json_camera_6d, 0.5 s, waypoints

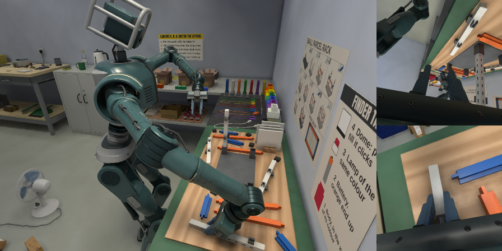R 70 340 702, -50 64 58, 40 -42 81, 18. L 45 -68 1142, -6 95 -31, 99 3 -11, 33. Base. Camera 645, -3 -89 -45
{"right": {"position": [0.070, 0.340, 0.702], "rotation": [-0.767, -0.641, 0.045, 0.401, -0.422, 0.813], "gripper": 0.018}, "left": {"position": [0.045, -0.068, 1.142], "rotation": [0.097, 0.318, 0.943, 0.993, 0.030, -0.112], "gripper": 0.033}, "base": [0.000, 0.000, 0.000]}

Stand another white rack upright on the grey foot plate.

{"right": {"position": [0.070, 0.309, 0.685], "rotation": [-0.767, -0.640, 0.045, 0.401, -0.422, 0.813], "gripper": 0.000}, "left": {"position": [0.045, -0.068, 1.142], "rotation": [0.097, 0.318, 0.943, 0.993, 0.030, -0.112], "gripper": 0.033}, "base": [0.000, 0.000, 0.000]}
